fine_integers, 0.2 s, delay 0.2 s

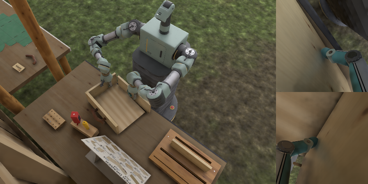R 373 -233 808, 1 1 -100, -16 -99 -1, 8, tips 0 -16 145, 5 9 141, -5 9 141. L 314 -8 816, -3 1 -100, -99 11 3, 22, tips 0 6 143, 16 -19 151, -17 -19 151. Base. Camera 914 486 2141, -41 -31 -86, -63 78 2
37288,-23280,80840,-31234,2456,-181,757,0,-1581,14516,461,858,14052,-481,855,14094,31368,-764,81625,20863,-23268,-335,2151,0,608,14262,1634,-1863,15074,-1714,-1874,15072,0,0,0

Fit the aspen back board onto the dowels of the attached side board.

37147,-23320,79321,-31321,2520,-37,4645,0,2552,10962,-2941,-1682,9594,2986,-1689,9609,32304,-831,81714,20663,-23446,-353,1942,0,-2119,12055,1557,-2,14752,-1635,-102,14763,-12,-22,0
